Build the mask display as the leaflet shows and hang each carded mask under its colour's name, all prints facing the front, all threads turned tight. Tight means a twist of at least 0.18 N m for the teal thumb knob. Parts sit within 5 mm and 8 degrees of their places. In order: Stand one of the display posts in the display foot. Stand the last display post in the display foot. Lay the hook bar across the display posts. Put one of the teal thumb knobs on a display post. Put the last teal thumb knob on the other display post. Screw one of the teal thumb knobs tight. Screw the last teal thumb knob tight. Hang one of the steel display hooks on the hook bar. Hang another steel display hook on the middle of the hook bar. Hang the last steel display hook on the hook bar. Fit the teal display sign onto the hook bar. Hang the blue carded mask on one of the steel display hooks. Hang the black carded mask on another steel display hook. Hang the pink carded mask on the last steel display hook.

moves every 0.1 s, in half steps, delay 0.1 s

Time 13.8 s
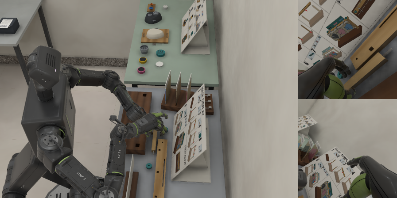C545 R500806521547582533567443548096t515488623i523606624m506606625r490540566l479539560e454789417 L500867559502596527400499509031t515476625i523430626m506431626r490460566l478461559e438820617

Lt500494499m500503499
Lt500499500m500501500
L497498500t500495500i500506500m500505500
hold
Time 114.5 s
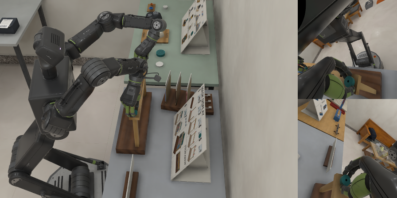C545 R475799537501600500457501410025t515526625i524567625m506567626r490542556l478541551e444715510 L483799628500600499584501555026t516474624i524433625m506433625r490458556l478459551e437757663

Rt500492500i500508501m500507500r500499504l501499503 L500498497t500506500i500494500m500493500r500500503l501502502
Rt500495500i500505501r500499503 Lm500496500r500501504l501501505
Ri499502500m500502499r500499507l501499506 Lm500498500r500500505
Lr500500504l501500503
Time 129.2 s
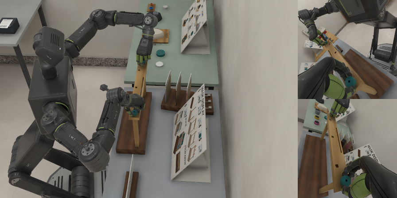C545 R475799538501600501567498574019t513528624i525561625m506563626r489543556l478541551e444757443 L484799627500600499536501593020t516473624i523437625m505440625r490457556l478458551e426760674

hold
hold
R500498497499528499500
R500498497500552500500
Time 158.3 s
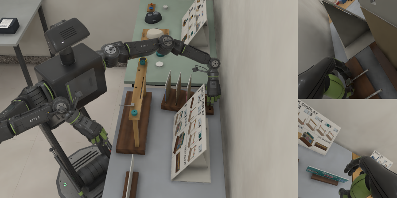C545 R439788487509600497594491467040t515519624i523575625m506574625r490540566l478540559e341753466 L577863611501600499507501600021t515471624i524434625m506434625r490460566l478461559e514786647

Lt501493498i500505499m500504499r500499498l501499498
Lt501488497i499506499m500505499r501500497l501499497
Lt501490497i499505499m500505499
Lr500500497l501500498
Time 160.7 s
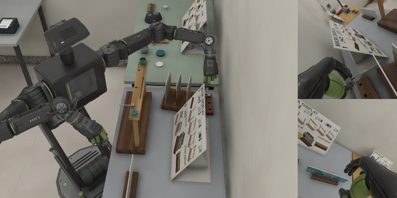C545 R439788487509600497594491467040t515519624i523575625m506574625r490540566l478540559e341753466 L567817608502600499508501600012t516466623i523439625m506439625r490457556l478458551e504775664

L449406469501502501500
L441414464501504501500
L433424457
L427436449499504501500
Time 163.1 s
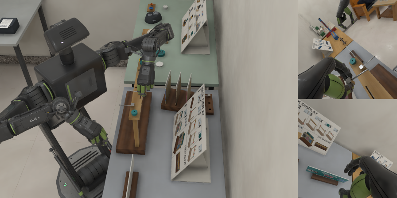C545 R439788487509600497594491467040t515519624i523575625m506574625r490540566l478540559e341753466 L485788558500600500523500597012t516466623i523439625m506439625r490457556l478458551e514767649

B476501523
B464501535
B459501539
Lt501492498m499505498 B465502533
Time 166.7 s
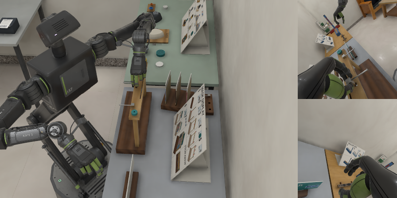C545 R439795454527594478572466440040t515519624i523575625m506574625r490540566l478540559e331765474 L475795583500600496512504599012t515466624i523440625m505440625r490457556l478458551e490770680

L497504503
L497504503
L499508501
L499512501
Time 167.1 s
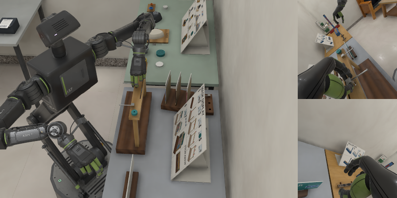C545 R439795454527594478572466440040t515519624i523575625m506574625r490540566l478540559e331765474 L475796583500600496512504599012t515466624i523440625m505440625r490457556l478458551e490771681

hold
L499500501499500501500
hold
hold
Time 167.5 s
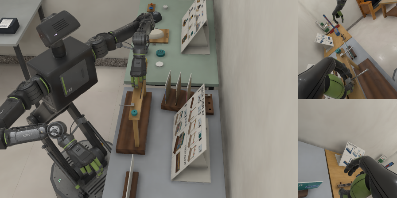C545 R439795454527594478572466440040t515519624i523575625m506574625r490540566l478540559e331765474 L475798583499600496512504599012t515466624i523440625m505440625r490457556l478458551e489771681

L499510501
L499522501t501493499i500504499m500503499
L499516501t500498500i500501500m500501500
Lt500501500i500499500m500499500
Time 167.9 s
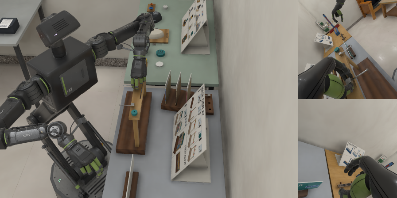C545 R439795454527594478572465440040t515519624i523575625m506574625r490540566l478540559e331765474 L475800583499600496512505599012t515466624i524439625m505439625r490457556l478458551e489772682

Lt500503500i500497500m500497500
Lt500506500i500495500m500495500
Lt500508500i500494500m500494500r500502504l500502504
Lt499509500r500501503l500501503
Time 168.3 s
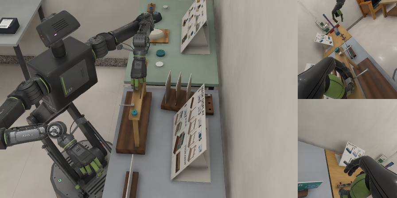C545 R439795454527594478572466440040t515519624i523575625m506574625r490540566l478540559e331765474 L475800583499600496512505599021t516470624i524434625m505434625r490457557l478459551e489772682

Lt499508501m501498500r500502507l501502506
Lt499507501r500501504l501500503
Lt499506501r500500504l500500503
Lt499506501r500500502l500500502
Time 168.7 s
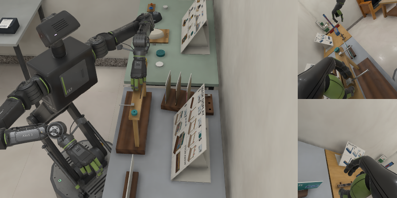C545 R439795454527594478572466440040t515519624i523575625m506574625r490540566l478540559e331765474 L475800583499600496512505599028t515475624i524432625m506432625r490459563l478460557e489772682

Lr500501503
Lr500500502
L499498504r500500502l500500501
L499482504r500500501
L501466501t500503501
L517464502500500497500t501497500l501501501
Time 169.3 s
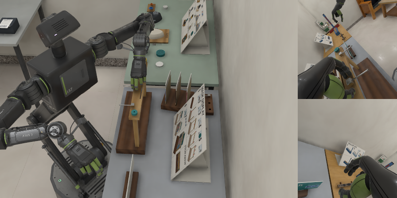C545 R439795454527594478572466440040t515519624i523575625m506574625r490540566l478540559e331765474 L476797583499600496512504599032t514480625i524432625m506432625r490460566l478460559e489771681

L536476506500500494500t501496500
L561492508498500490500t501496499
L583504511497500486500
L595512518497500483500t500499500
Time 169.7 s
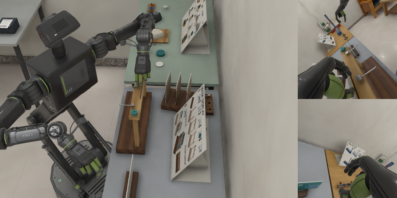C545 R439795454527594478572466440040t515519624i523575625m506574625r490540566l478540559e331765474 L489795584506600494512505599028t515475624i524432625m506432625r490460566l479461560e489772682

L600516522495500482500
L600520524495498482500
L599522526495498479500
L595526530495498479500
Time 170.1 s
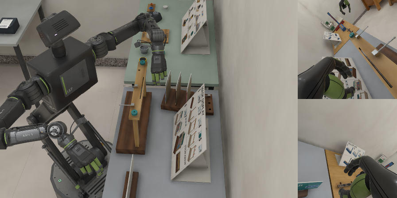C545 R439795454527594478572466440040t515519624i523575625m506574625r490540566l478540559e331765474 L509798588517598491513507599028t515475625i524432625m506432625r490460566l479461560e486774685

L595528533496498480500
L592530536496498480500
L589534539496498480500
L588538543498500482500
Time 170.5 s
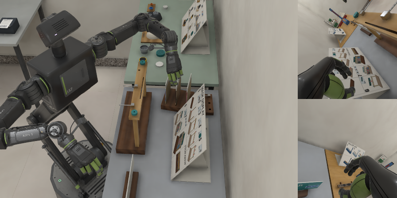C545 R439795454527594478572466440040t515519624i523575625m506574625r490540566l478540559e331765474 L530805594531594488513509599028t515475625i524432625m506432625r490460566l479461560e484775688

L587540545498500485500
L584544545498498487500
L582548546500498492500
L578550548501498493500
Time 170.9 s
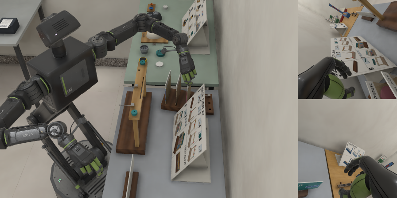C545 R439795454527594478572466440040t515519624i523575625m506574625r490540566l478540559e331765474 L550814603540591486513509599028t515475625i524432625m506432625r490460566l479461560e485776686

L575554548501498496500e519504479
L568560547504498501500e526506472
L567566546504496504500
L558574543507496507500
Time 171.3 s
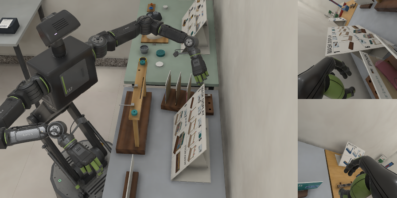C545 R439795454526594478572466440040t515519624i523575625m506574625r490540566l478540559e331765474 L567828613540591488511508599028t515475625i524432625m506432625r490460566l479461560e491779679

L548580539507498510500
L534584531508498512500
L521584525509496511500
L509568519509496508500
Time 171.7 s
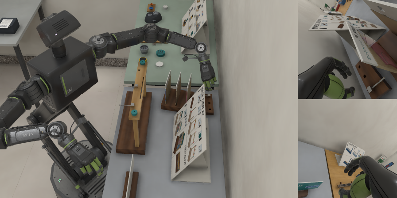C545 R439795454526594478572466440040t515519624i523575625m506574625r490540566l478540559e331765474 L577846621532594493509504599028t515475625i524432625m506432625r490460566l479461560e497786667

L500546511506498505500
L497522506
L497504500500500500500
L497496500
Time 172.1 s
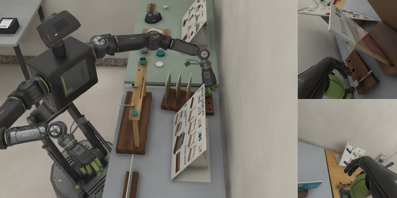C545 R439795454526594478572466440040t515519624i523575625m506574625r490540566l478540559e331765474 L577856623529596497508501600028t515475625i524432625m506432625r490460566l479461560e499789663

hold
L499500501
L499512501
L497524503
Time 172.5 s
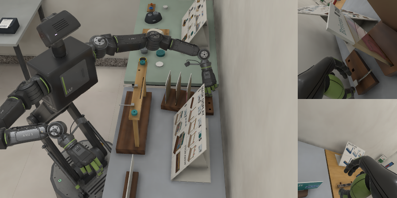C545 R439795454527594478572466440040t515519624i523575625m506574625r490540566l478540559e331765474 L577857623529596496508501600028t515475625i524432625m506432625r490460566l479461560e499790662

L497526503501498499500
L496524502t500499500i500501500
L497514500t500494499i500502500m500502500r500500499l500500499
L497506500t500497500i500503500m500503500l500499500
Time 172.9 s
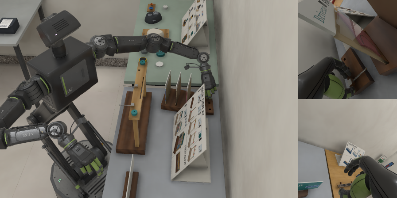C545 R439795454526594478572466440040t515519624i523575625m506574625r490540566l478540559e331765474 L577862623529596497507501600026t515473624i524433625m506433625r490460566l479461560e499793660

L497500500t500496499m500502500
Lt500493498i500504499m500503499r500500498l500500498
Lm500503499r500500497l501500497
Lt501492498i500505499m500504499r500500497
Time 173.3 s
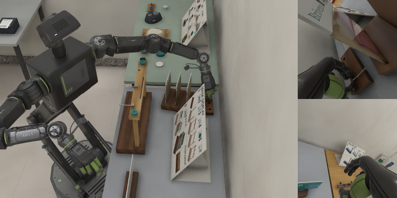C545 R439795454527594478572466440040t515519624i523575625m506574625r490540566l478540559e331765474 L577863623529596497507501600015t515467623i523437625m506437624r490460563l479461557e499793660

Lt501493498r500500497l501499497
Lr500500497
L499496499t501494499i499503499m500503499r500500497l500500498
L499486499t501494499r500500497l500500498e500488503
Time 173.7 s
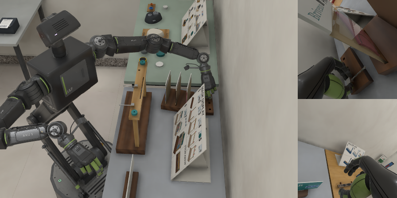C545 R439795454527594478572466440040t515519624i523575625m506574625r490540566l478540559e331765474 L577863624529596497507501600013t515466623i524438625m507437624r490460560l479460555e499793660

L499474499t501493499l500500498e500480508
L497466500t500496500i500502500m499502500r500499498l500499498
L497466500t500496499l500499498
L497478500i500503500m500503500
